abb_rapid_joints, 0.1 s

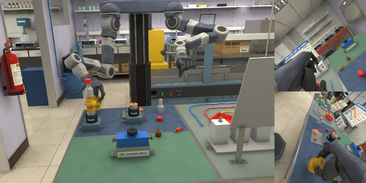R joints 42 18 -4 90 41 -111 -88, 394 -320 87, 0 0 -100, 44 90 0, 24, tips 16 29 124, 23 68 125, 6 68 124, -10 40 59, -21 40 53. L joints 59 72 -120 121 -15 -58 93, 491 126 212, 51 -10 -85, -84 17 -52, 34, tips 15 -13 109, 15 -81 110, 6 -43 74, -10 -40 66, -22 -39 59. Torso joints 706. Base. Camera 1572 -254 488, -94 13 -30, 14 99 -3
T_ROB_R: MoveAbsJ [41.9,17.8,-4.4,89.9,40.6,-110.9,-88.0], vmax, fine, tool0;
T_ROB_R: g_MoveTo 24.0;
T_ROB_R: Set_thumb [15.6,28.7,123.6];
T_ROB_R: Set_index [23.1,67.5,124.8];
T_ROB_R: Set_middle [5.5,67.9,124.5];
T_ROB_R: Set_ring [-9.9,40.2,58.8];
T_ROB_R: Set_little [-21.2,39.8,53.3];
T_ROB_L: MoveAbsJ [58.7,71.7,-119.9,121.4,-15.2,-57.8,93.1], vmax, fine, tool0;
T_ROB_L: g_MoveTo 34.3;
T_ROB_L: Set_thumb [15.2,-12.8,109.2];
T_ROB_L: Set_index [15.1,-80.8,110.3];
T_ROB_L: Set_middle [6.4,-43.4,74.3];
T_ROB_L: Set_ring [-10.0,-39.9,66.1];
T_ROB_L: Set_little [-21.7,-38.7,59.2];
Set_torso [706.3];
Set_base [0.0,0.0,0.0];

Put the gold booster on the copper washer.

T_ROB_R: MoveAbsJ [49.0,23.1,-15.2,91.6,47.3,-115.3,-83.3], vmax, fine, tool0;
T_ROB_R: g_MoveTo 9.1;
T_ROB_R: Set_thumb [17.6,54.7,113.6];
T_ROB_R: Set_index [22.1,54.5,120.8];
T_ROB_R: Set_middle [5.5,53.9,119.5];
T_ROB_R: Set_ring [-9.6,41.1,57.4];
T_ROB_R: Set_little [-21.2,40.8,51.3];
T_ROB_L: g_MoveTo 34.6;
T_ROB_L: Set_thumb [15.2,-12.7,109.3];
T_ROB_L: Set_index [14.9,-80.9,110.3];
T_ROB_L: Set_middle [6.4,-43.4,74.4];
T_ROB_L: Set_ring [-10.0,-39.8,66.1];
T_ROB_L: Set_little [-21.5,-38.8,59.3];
Set_base [0.1,0.1,0.0];
